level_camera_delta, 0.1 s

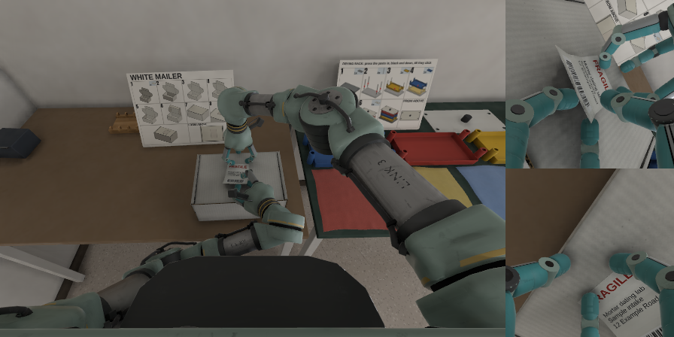R -47 587 504, -1 100 7, 15 7 -99, 42, tips 0 -29 146, 25 15 147, -25 15 147. L -26 571 388, -41 43 80, -3 -89 46, 24, tips 0 20 146, 18 -10 147, -17 -10 147. Base. Head 0 52. Camera 723, 0 79 61, 100 0 0

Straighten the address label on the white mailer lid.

R500501500500500500501t500500500i500500500m500499499 L493501501499512496501t500500500i500500500m500500500 B500500500
